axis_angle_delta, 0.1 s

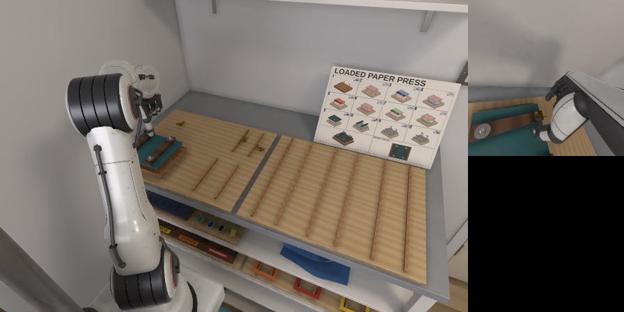R 573 429 104, 2 2 -100, 64 77 3, 48, tips 21 18 176, 21 112 176, 9 62 105, -14 57 93, -30 56 85. Base. Camera -103 -316 742, 66 36 -66, 44 -90 -5

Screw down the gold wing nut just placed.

position: 0.2 0.2 0.0; gripper: 4.5; thumb: 0.0 0.3 -0.1; index: 0.0 0.0 0.0; middle: 0.0 0.0 0.0; ring: 0.0 0.0 0.0; little: 0.0 0.0 -0.1
base: 0.0 0.0 0.0
